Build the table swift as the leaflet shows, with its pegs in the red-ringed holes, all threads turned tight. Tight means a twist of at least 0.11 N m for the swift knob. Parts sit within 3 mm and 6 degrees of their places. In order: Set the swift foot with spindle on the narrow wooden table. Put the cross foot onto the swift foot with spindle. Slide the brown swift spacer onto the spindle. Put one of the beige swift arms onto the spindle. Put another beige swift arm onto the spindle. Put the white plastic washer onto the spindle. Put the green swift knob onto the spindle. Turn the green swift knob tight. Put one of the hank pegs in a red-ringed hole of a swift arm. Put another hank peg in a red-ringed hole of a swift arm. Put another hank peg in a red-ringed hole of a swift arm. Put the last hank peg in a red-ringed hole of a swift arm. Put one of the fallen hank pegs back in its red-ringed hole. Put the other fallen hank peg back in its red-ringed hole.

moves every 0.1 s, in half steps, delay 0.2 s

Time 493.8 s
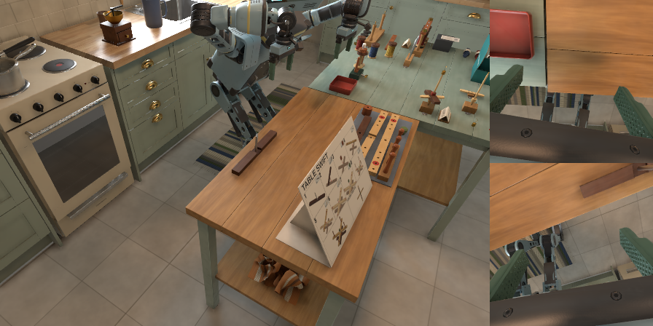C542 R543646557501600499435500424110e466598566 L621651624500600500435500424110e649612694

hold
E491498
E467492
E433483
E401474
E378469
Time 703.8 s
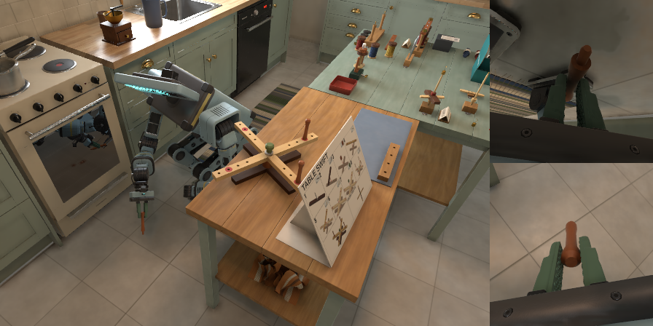C542 R381822508507569428419462456020e370796623 L434885607506579561400500510013e495805552

L500500500500500500497
L500500500500500500497
L500500500500500500497
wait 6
L499492496
L500484492
L499480490
L499480490
L498480486
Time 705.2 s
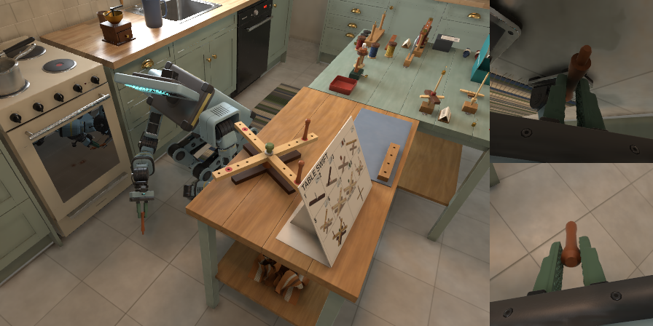C542 R381822508507569428419462456020e370796623 L434883605506579561400500510013e497804550

L498482480498500501500
L497480457494500500500
L497478434490500501500
L494476420488500502500
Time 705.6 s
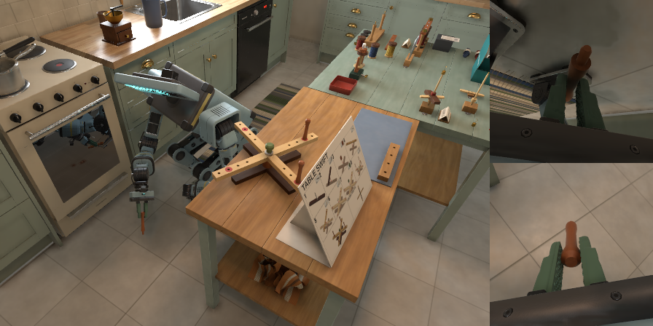C542 R381822508507569428419462456020e370796623 L434878602506580560401500510013e498803547

L495476414486500502500e508478451
L495476414485500500500e506478450
L495476414485500500500
L495476414488500502500
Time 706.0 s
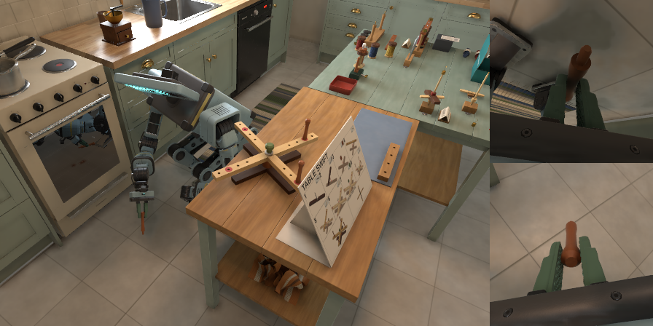C542 R381822508507569428419462456020e370796623 L433873584505585552400500510013e500798537

L495476414488500502500
L495476414486500502500
L497476413485500500500
L494476412485500500500
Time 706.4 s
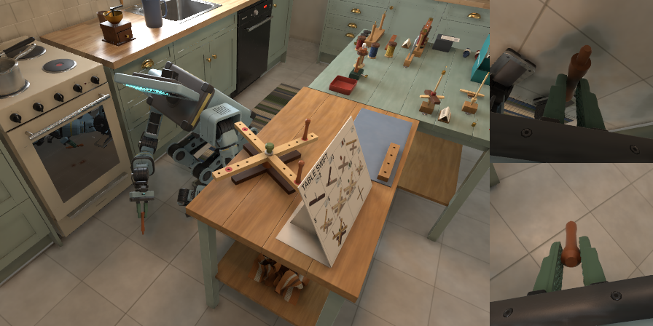C542 R381822508507569428419462456020e370796623 L431868565504590543400500510013e502793528

L495476416487500500500
L494480426490500501500
L498484444492502500500
L499492469494500500500
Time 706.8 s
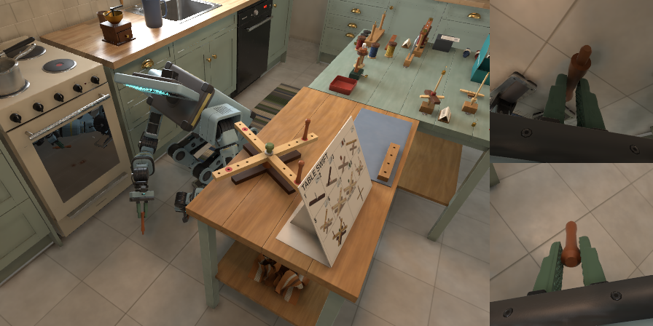C542 R381822508507569428419462456020e370796623 L430862546503594534400500510013e503789521

L499498490
hold
hold
hold
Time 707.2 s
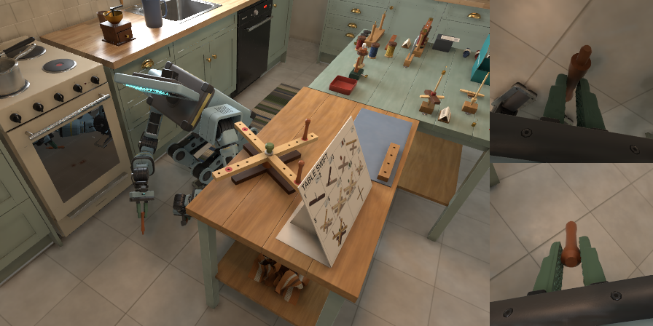C542 R381822508507569428419462456020e370796623 L430861540503595530400500510013e503788520

Le506516525
Le509532550
Le507536558
Le504534560
L500500500e500534561
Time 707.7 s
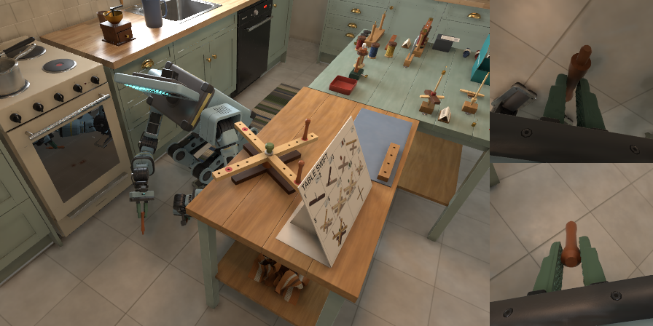C542 R381822508507569428419462456020e370796623 L430861541503595530400500510013e504791525

Le493534565
Le491530566
Le486528565
Le483526566
